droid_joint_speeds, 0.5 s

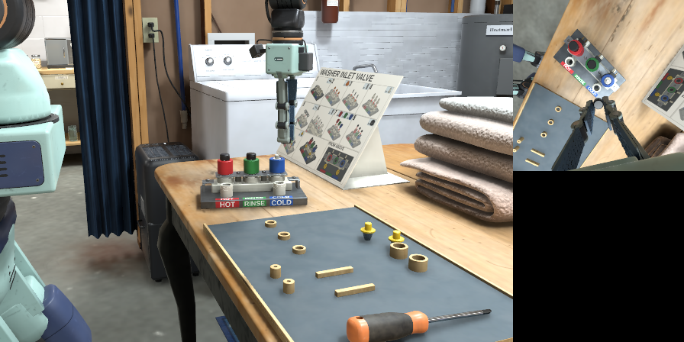R joints 3 52 46 86 139 -60 94, 537 245 920, 0 0 -100, 66 76 0, 21. Torso joints 376. Camera 160 -765 1112, 28 93 -25, 96 -29 0

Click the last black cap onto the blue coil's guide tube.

[-0.22, 0.15, -0.06, -0.16, -0.05, 0.01, 0.12, 0.90, 0.000]
